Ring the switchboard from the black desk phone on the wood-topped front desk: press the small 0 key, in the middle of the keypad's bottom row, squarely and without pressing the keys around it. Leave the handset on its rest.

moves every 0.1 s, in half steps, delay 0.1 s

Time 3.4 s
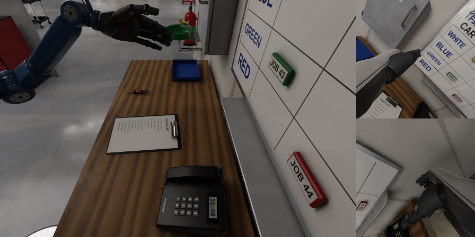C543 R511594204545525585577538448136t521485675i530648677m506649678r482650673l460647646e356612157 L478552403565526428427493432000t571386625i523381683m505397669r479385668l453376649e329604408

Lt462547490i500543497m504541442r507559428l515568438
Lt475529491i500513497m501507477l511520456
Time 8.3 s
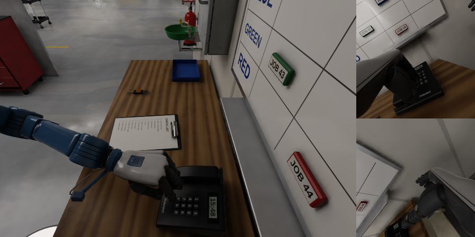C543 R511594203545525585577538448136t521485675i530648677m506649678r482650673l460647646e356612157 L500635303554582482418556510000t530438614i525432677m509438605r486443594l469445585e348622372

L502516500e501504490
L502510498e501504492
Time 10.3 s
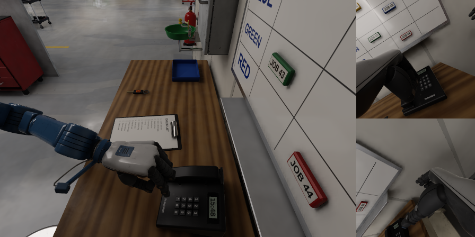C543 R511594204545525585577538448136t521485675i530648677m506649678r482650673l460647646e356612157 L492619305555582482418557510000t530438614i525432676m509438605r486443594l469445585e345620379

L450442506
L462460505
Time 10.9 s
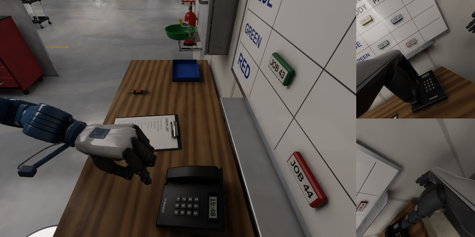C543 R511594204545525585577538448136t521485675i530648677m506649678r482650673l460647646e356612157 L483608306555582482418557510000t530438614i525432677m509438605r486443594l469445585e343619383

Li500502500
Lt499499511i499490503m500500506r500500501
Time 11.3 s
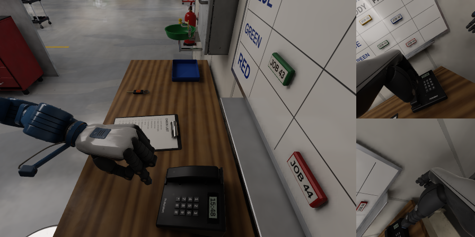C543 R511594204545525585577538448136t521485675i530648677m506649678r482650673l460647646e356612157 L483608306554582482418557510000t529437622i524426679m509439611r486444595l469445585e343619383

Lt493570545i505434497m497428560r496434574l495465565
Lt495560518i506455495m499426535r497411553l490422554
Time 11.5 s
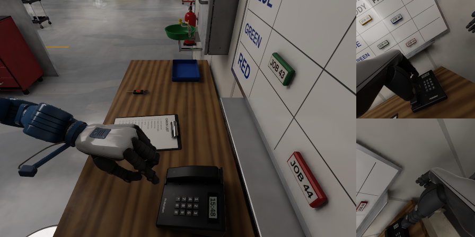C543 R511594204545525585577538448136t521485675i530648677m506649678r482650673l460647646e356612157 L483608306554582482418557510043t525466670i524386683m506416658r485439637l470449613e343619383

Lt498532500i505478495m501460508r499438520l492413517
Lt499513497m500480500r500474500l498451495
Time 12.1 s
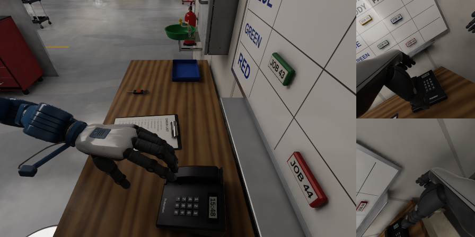C543 R511594204545525585577538448136t521485675i530648677m506649678r482650673l460647646e356612157 L483608306554582482418557510136t521516675i530351677m506351678r482351673l461354647e343619383

hold
hold
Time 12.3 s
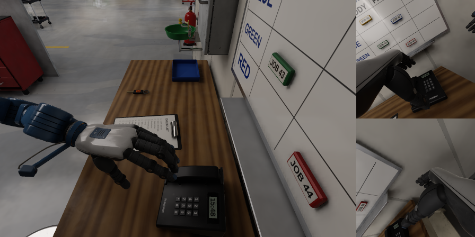C543 R511594204545525585577538448136t521485675i530648677m506649678r482650673l460647646e356612157 L483608306554582482418557510136t521516675i530351677m506351678r482350673l461353646e343619383

Ll499499499
Ll499498499
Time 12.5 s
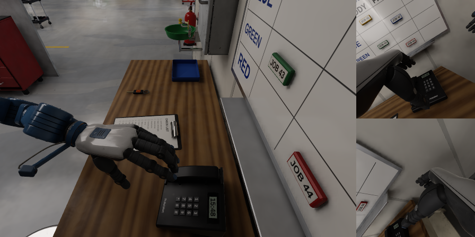C543 R511594204545525585577538448136t521485675i530648677m506649678r482650673l460647646e356612157 L483608306554582482418557510136t521516675i530351677m506351678r482350673l461355647e343619383

hold
hold
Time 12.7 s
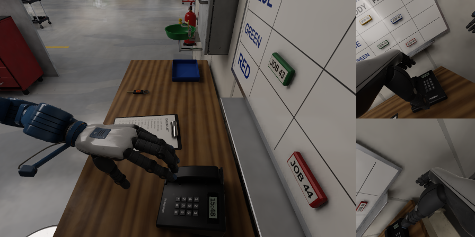C543 R511594204545525585577538448136t521485675i530648677m506649678r482650673l460647646e356612157 L483608306554582482418557510136t522516675i530351677m506351678r482350673l461355647e343619383

hold
hold
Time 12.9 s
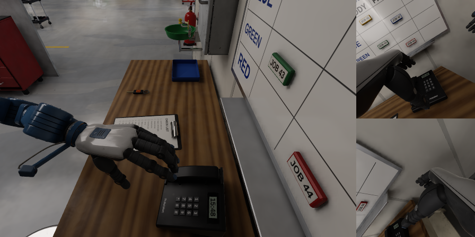C543 R511594204545525585577538448136t521485675i530648677m506649678r482650673l460647646e356612157 L483608306554582482418557510136t522516675i530351677m506351678r482350673l460353646e343619383

hold
hold
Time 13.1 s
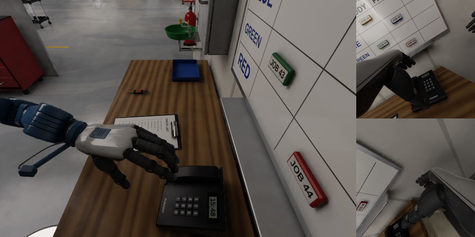C543 R511594204545525585577538448136t521485675i530648677m506649678r482650673l460647646e356612157 L483608306554582482418557510136t522516675i530351677m506351678r482350673l460353646e343619383

done
